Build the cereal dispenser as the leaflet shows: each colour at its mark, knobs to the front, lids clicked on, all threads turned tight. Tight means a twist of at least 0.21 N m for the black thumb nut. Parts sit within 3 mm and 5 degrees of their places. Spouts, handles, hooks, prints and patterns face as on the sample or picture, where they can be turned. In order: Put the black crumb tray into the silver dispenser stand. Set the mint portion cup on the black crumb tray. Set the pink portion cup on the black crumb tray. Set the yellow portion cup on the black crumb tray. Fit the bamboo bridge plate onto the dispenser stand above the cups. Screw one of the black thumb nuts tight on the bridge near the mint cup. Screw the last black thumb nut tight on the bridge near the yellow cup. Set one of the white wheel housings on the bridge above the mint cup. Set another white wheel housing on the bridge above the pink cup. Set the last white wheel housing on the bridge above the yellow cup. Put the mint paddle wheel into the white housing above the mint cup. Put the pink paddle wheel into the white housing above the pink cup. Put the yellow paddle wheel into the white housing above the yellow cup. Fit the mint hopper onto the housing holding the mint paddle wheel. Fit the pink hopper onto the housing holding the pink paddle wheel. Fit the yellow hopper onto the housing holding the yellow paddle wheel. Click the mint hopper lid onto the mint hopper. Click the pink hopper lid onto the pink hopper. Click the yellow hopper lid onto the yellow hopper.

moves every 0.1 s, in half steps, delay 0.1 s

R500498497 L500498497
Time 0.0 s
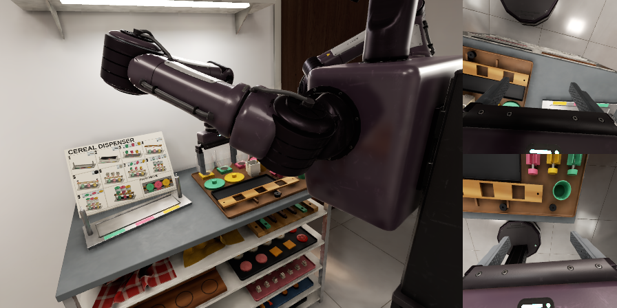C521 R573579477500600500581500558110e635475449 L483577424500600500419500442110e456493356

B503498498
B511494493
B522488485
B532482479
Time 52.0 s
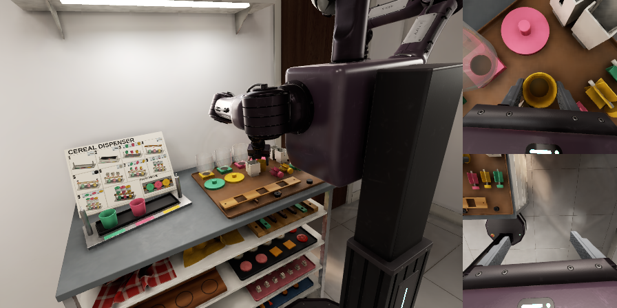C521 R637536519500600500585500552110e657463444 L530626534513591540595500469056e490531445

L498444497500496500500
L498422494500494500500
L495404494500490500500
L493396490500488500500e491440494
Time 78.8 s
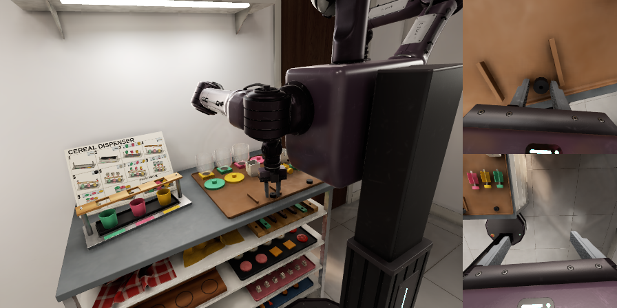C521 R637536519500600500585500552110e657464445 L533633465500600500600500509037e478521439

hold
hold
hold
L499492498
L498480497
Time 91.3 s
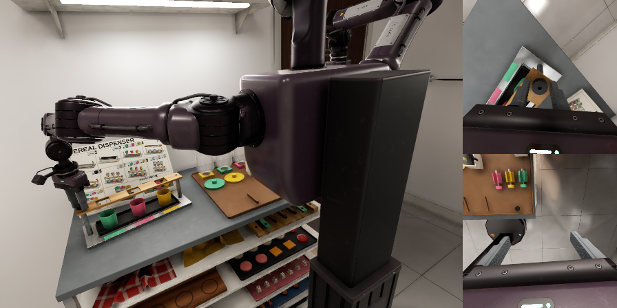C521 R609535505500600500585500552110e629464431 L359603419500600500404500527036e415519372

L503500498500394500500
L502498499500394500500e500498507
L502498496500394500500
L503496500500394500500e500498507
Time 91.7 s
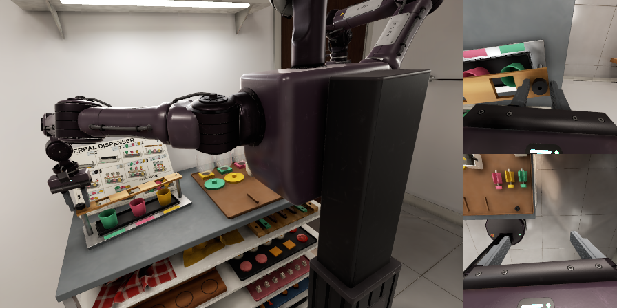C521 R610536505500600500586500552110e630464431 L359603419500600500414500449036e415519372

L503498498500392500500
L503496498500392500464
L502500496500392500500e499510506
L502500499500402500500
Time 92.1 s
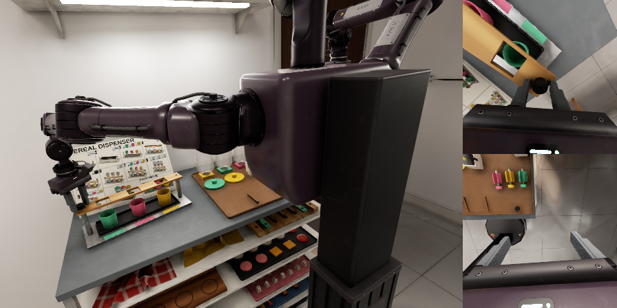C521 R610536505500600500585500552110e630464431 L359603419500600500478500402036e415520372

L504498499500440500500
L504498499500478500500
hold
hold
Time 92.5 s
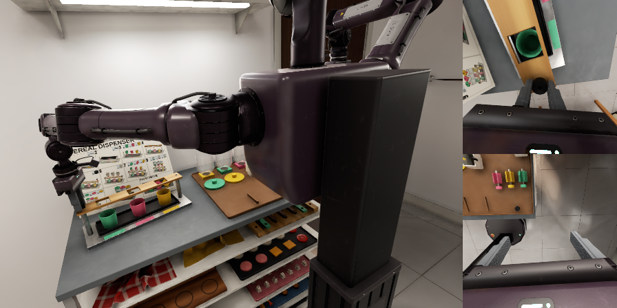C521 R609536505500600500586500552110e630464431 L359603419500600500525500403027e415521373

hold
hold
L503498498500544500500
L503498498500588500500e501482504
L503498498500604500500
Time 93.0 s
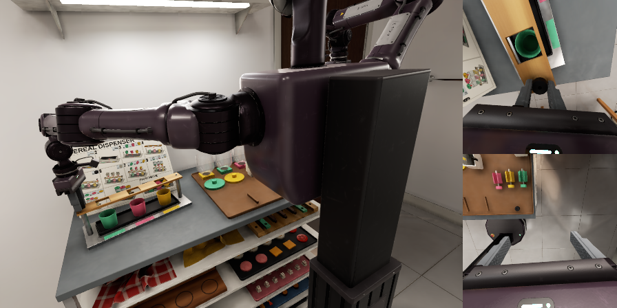C521 R609536505500600500585500552110e630464431 L359603419500600500512500401027e415521373

L503496498500604500500
L503496498500604500500
L503496498500604500500
L503496498500604500500
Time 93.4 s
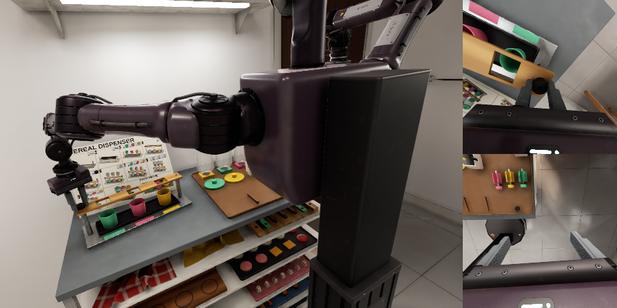C521 R609536505500600500585500552110e630464431 L359603419500600500438500421027e415518373

L503496498500604500500
L503496498500604500500e503484508
L503496498500604500500
L502496496500604500500e501500504
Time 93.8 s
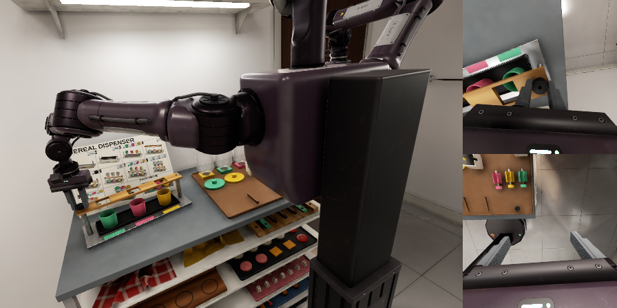C521 R610536505500600500586500552110e630464431 L359603419500600500401500489027e415515373

L502496496500604500500
L502496496500604500500
L502496496500604500500e501498509
L502496496500604500500
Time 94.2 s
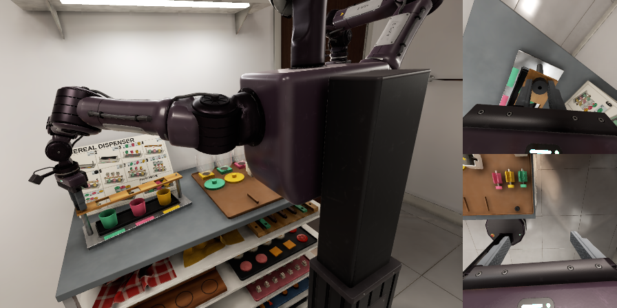C521 R610536505500600500586500552110e630464431 L359603419500600500422500563027e416514373

L502496496500604500500e500506507
L502496496500604500500
L500496497500604500500e501502509
L500496497498604501500
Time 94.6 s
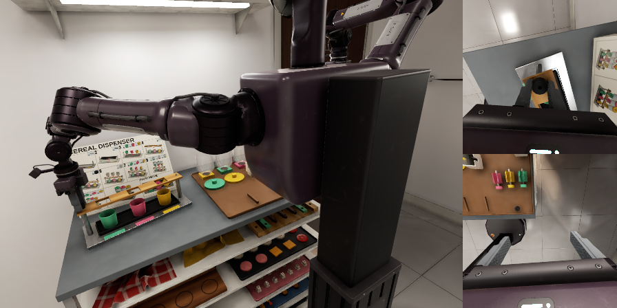C521 R610536505500600500585500552110e630464431 L359603419500600500489500599027e415514372

L500496497498604501500e501502509
L502496499500604500500
L502496499500604500500e501500509
L502496499500604503500e500504507
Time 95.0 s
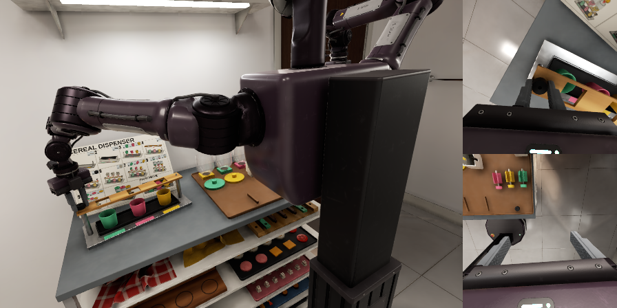C521 R609536505500600500585500552110e630464431 L359603419500600500563500578027e416514373

L502496499500604500500
L502496499500604500500e500506507
L502496499501606502510
L502496499501606502509
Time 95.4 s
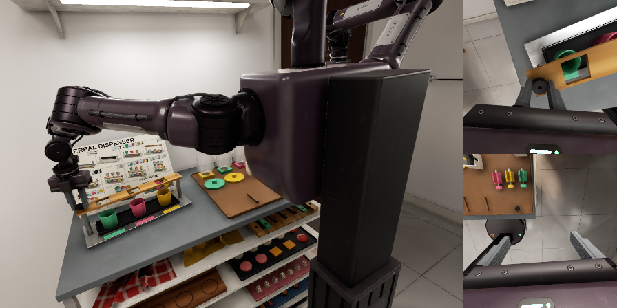C521 R609536505500600500585500552110e630464431 L359603419500600500599500510027e416515373

L503496498500598500500
L503496498500560500500
hold
L502498499501504502500
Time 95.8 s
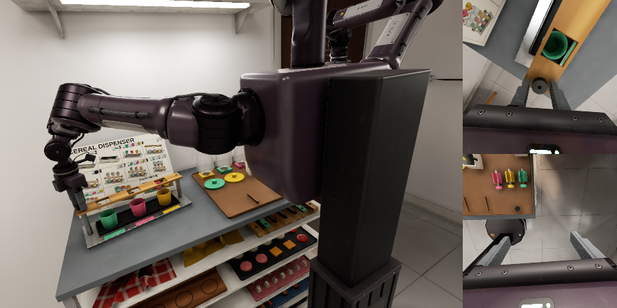C521 R610536505500600500586500552110e630464431 L359603419500600500585500447037e416513374

hold
hold
L503498498500498500500
hold
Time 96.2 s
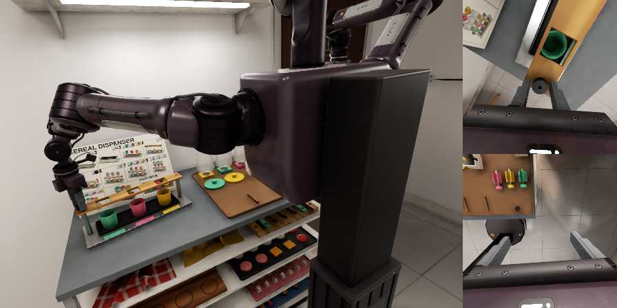C521 R609536505500600500585500552110e630464431 L359603419500600500584500446036e416513373

hold
L503498498500456500500
L503498498500412500500
L503498498500398500500
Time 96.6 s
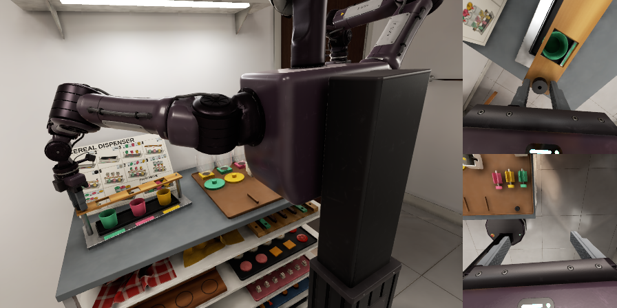C521 R610536505500600500585500552110e630464431 L359603419500600500591500458036e416513373

L502498499500396500500
L502498499500396500500
L503498498500396500500
L503498498500396500500
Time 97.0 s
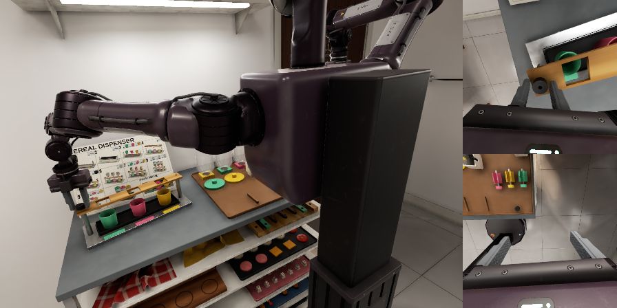C521 R609536505500600500585500552110e630464431 L359603419500600500594500534036e415516373

L503498498500396500500
L503498498500396500500
L502498499500396500500e500502507
L503498498500396500500
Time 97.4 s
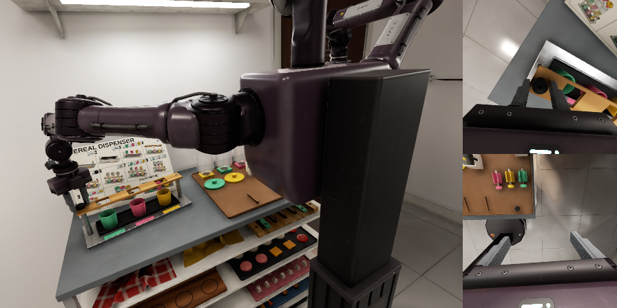C521 R610536505500600500585500552110e630464431 L359603419500600500542500591036e415519372

L504498499500396500500e501498504
L503498498500396500500
L503496500500398500500e500502507
L502498499500396500500
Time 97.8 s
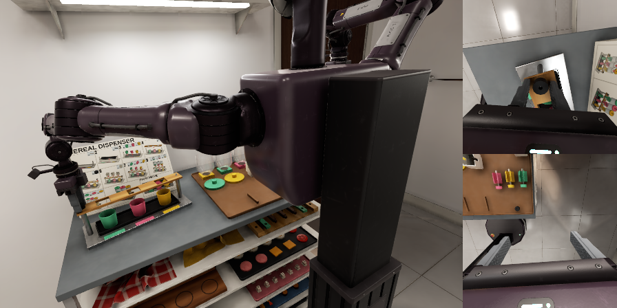C521 R610536505500600500585500552110e630464431 L359603419500600500465500594036e415519372

L503498498500396500500e502500506
L503500498498396501500
L503498498500396500500e501500509
L503498498500396500500
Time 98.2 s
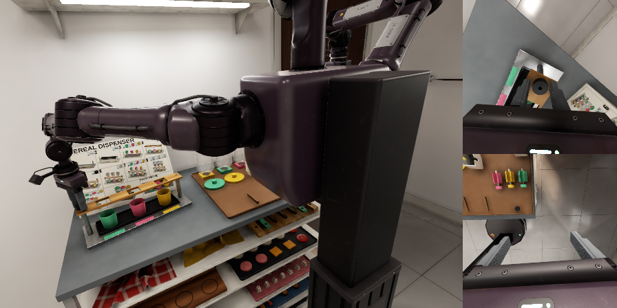C521 R610536505500600500585500552110e629465431 L359603419500600500409500541036e415520372

L503498498500396500500e501498509
L503500498500396500500
L503496500501396502500e503502508
L503498498500396500500
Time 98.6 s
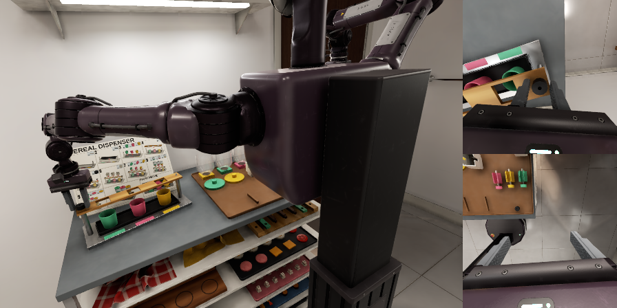C521 R610536505500600500586500552110e630464431 L359603419500600500407500464036e415519372

L503498498500396500500e501500509
L503498498500396500500
L502496499501396502464
L502498496500396500500e499506506
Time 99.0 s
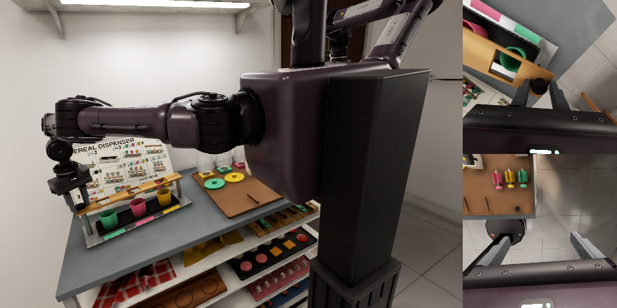C521 R609536505500600500585500552110e630464431 L359603419500600500460500408036e415520373

L503500498502404499500
L503498500500440500500
L503498498500478500500
hold
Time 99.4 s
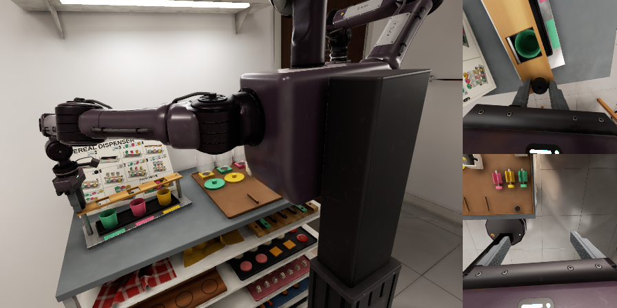C521 R609536505500600500585500552110e630464431 L359603419500600500524500403027e415521373

hold
hold
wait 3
L505496496
hold
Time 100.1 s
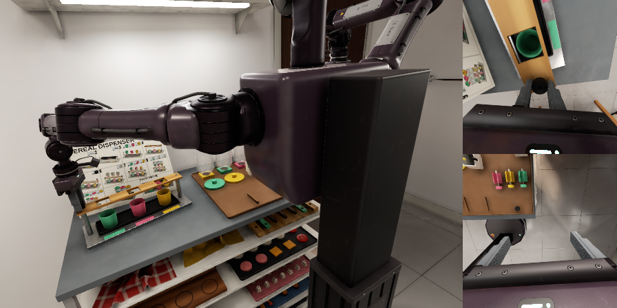C521 R609536505500600500586500552110e630464431 L359603419500600500525500403027e415521372

hold
hold
L506496498500544500500
L506494498500588500500e502480506
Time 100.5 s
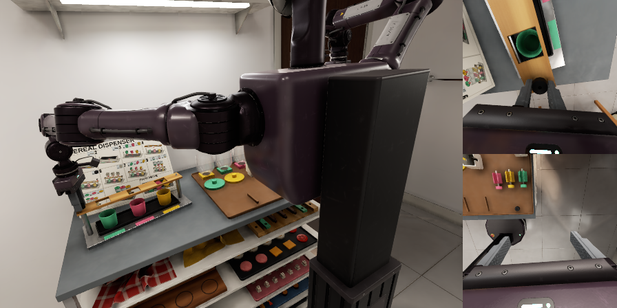C521 R609536505500600500586500552110e630464431 L359603419500600500521500402027e415521372

L506494498500604500500
L505494496500606500500
L505494496500606500500
L505494496500606500500
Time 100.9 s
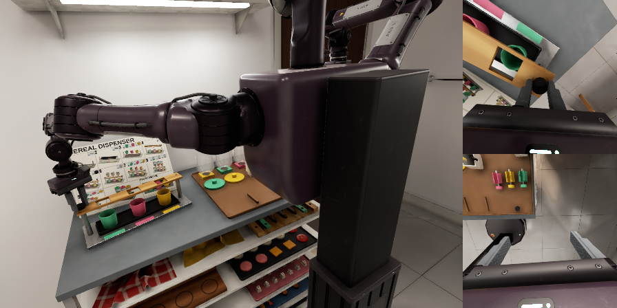C521 R609536505500600500585500552110e630464431 L359603419500600500447500415027e415518372

L505494496500606500500
L505494496500606500500
L505494496500606500500
L505494496500604500500
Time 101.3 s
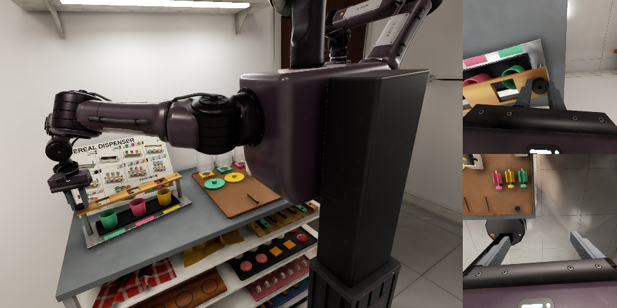C521 R609536505500600500586500552110e630464431 L359603419500600500402500479027e415516372

L505494496500604500500
L505494496500606500500
L505494496500606500500e501498509
L505494496500606500500
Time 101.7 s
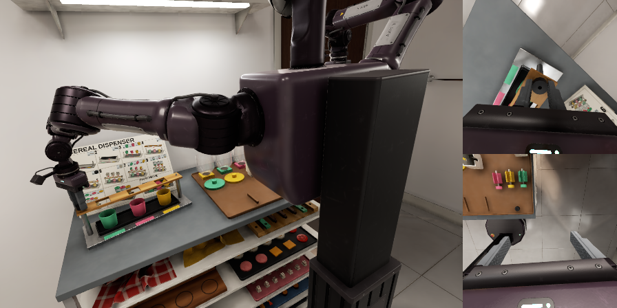C521 R609536505500600500586500552110e630464431 L359603419500600500416500554027e415514372

L503494498500606500500e501504512
L503494498500606500500
L502494496500604500500e501502509
L503494498498604501500e501506512
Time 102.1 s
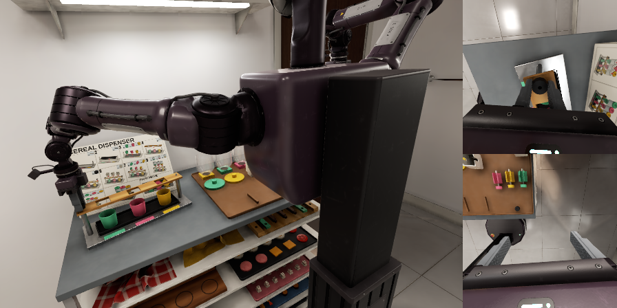C521 R609536505500600500586500552110e630464431 L359603419500600500480500598027e415514372

L503494498498604501500
L503494498498604501500e501500509
L503494498498606501500
L503494498498606501500e501500509
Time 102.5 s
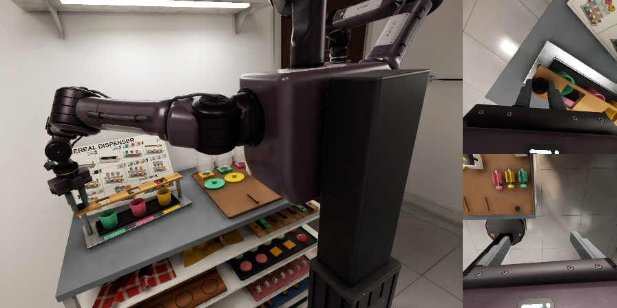C521 R609536505500600500585500552110e630464431 L359604419500600500555500583027e415514372

L503494498500604500500
L503494498500604500500e501502509
L503494498500604500500
L503494498500604500510e501500509
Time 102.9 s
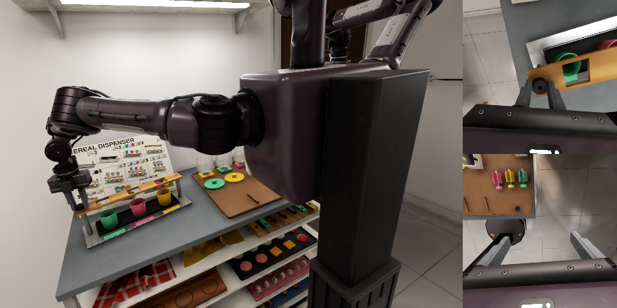C521 R609536505500600500585500552110e630464431 L359604419500600500598500519027e416514373

L503494498501604502500
L503494498500598500500e501500509
L503494498498562501500
hold
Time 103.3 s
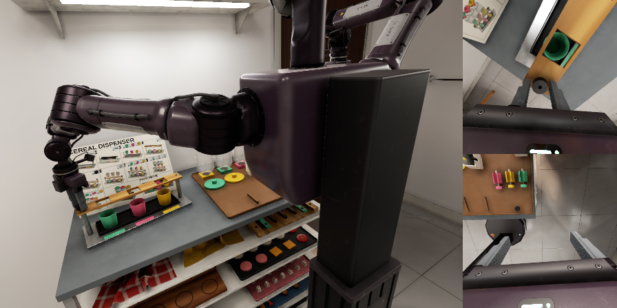C521 R609535505500600500586500552110e630464431 L359603419500600500586500449037e416513373

hold
hold
hold
L503498498
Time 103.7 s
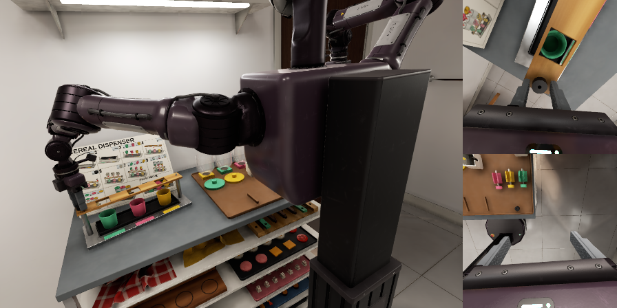C521 R609536505500600500585500552110e630464431 L359603419500600500584500446037e416513373

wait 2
L503498498500456500500
L503498498500412500500
L502498499500398500500
L503498500501396502500
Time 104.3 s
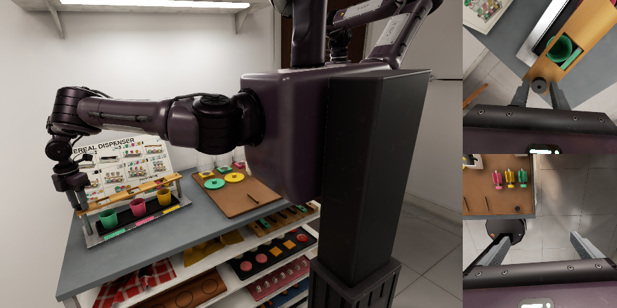C521 R610536505500600500585500552110e630464431 L359603419500600499597500476037e415515373

L504498499501396502500
L503498498500396500500
L500498497500394500500
L503498498500396500500
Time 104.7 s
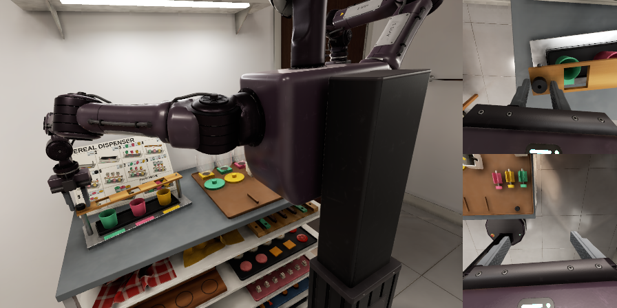C521 R610536505500600500585500552110e630464431 L359603419500600500586500552037e415518372

L503498498501396502500e500504500
L503498498501396502500
L503498498500396500500e501498509
L504498499500396500500
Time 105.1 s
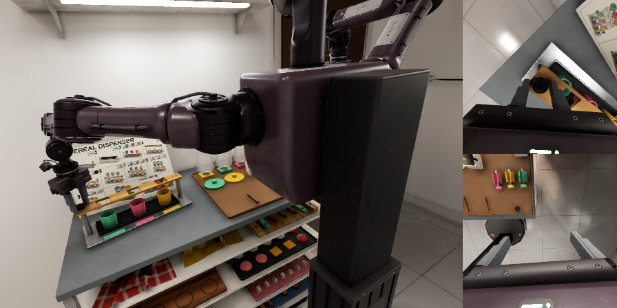C521 R609536505500600500586500552110e630464431 L359603419499600500523500597037e415519371

L503496500500396500500
L502498499500396500500e500498507
L502498499500396500500
L503496498500394500500e501500509
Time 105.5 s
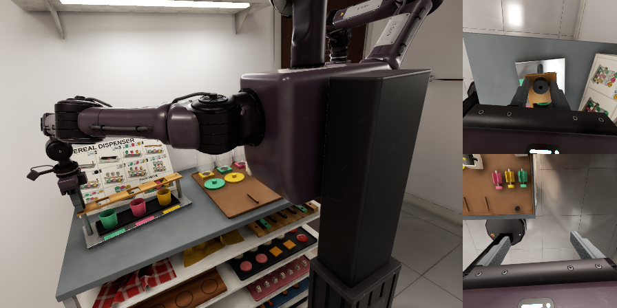C521 R609536505500600500585500552110e630464431 L359603419500600500447500585037e415519372

L505498496500394500500
L503498498501396502500e501498502
L503500498500396500500
L503498500500396500500e502500513
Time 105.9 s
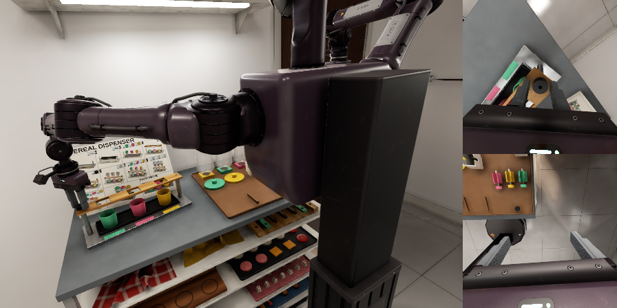C521 R610536505500600500585500552110e630464431 L359603419500600500402500521037e415519372

L503498498500396500500
L503496498500396500500e500498503
L502498496500394500500
L503498500500396500500e500498507
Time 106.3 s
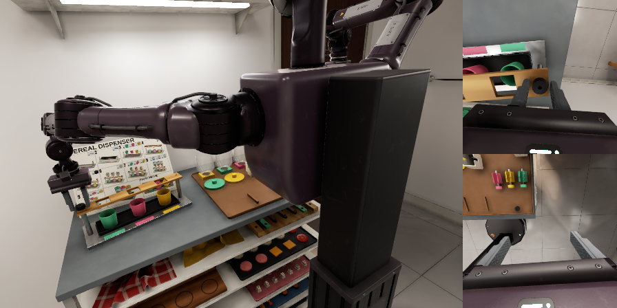C521 R609536505500600500586500552110e630464431 L359603419500600500416500446037e415519372

L503500498500396500500
L503496498500396500463
L503498498500396500500e500498503
L503498498501402502500
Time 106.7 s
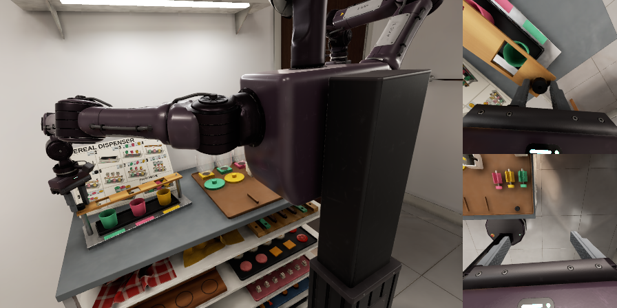C521 R610536505500600500585500552110e630464431 L359603419500600500480500402037e415520372

L503496500501438502500
hold
hold
L503496498500500500500
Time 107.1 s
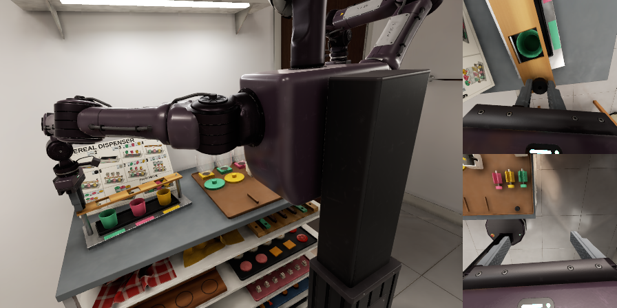C521 R609536505500600500585500552110e630464431 L359603419500600500527500404026e415520372

hold
hold
L503496498500544500500
L503496498500588500500
L503496498500604500500
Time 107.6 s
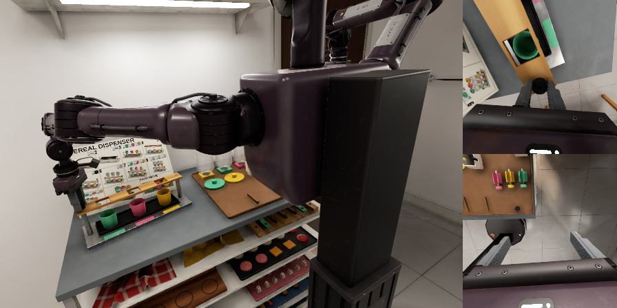C521 R609536505500600500585500552110e630464431 L359603419500600500504500400026e415519372

L503496498500606500500
L503496498500606500500e503486510
L503496498500606500500
L503496498500604500500
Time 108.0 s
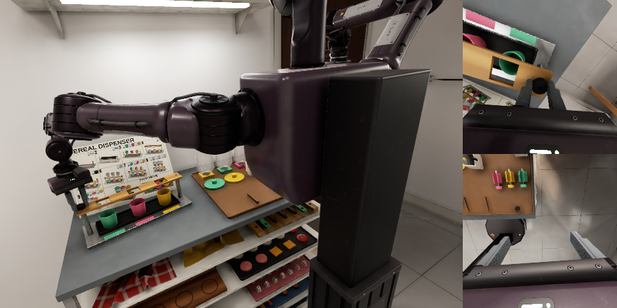C521 R609535505500600500586500552110e630464431 L359603419500600500431500427026e415517372

L503496498500604500500
L503496498500606500500
L503496498500606500500
L503496498500604500500
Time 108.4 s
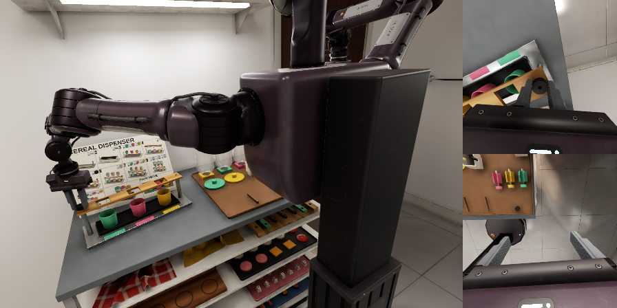C521 R609536505500600500586500552110e630464431 L359603419500600500400500499026e415515372

L504496499500604500500
L504496499500604500500e501502509
L504496499500606500500
L504496499500606500500e500506507
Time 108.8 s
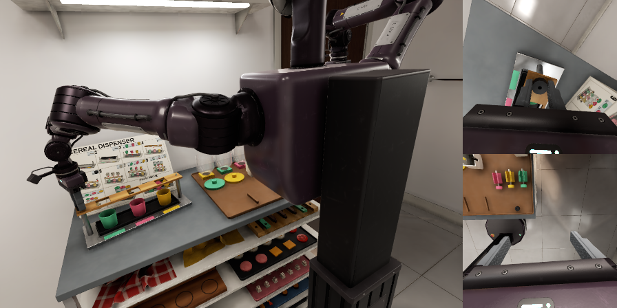C521 R609536505500600500585500552110e630464431 L359603419500600500429500570026e416514372

L506496498498606501500
L505496496498604501500e501500509
L505496496500604500500e500506507
L505496496500606500500
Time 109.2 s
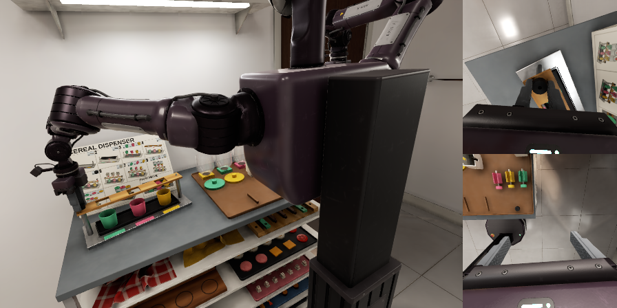C521 R609536505500600500585500552110e630464431 L359603419500600500501500600026e416514373

L505496496500606500500e501500509
L505496496500604500500e500508507
L505496496500604500500
L505496496500604500500e501500509
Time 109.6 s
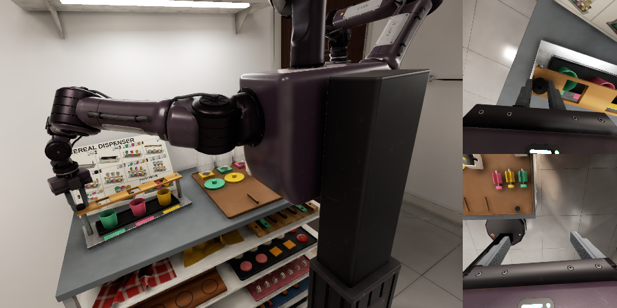C521 R609536505500600500585500552110e630464431 L359603419500600500572500569026e415514372

L505496496500606500500
L505496496500606500500e501504512
L505496496500604500510
L505496496500604500500e501500509
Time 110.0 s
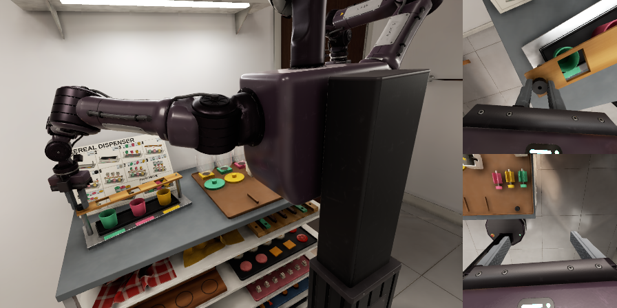C521 R609535505500600500586500552110e630464431 L359603419500600500600500497026e415514372

L505496496498598501500
L504496495498562501500
L502496499500522500500
hold
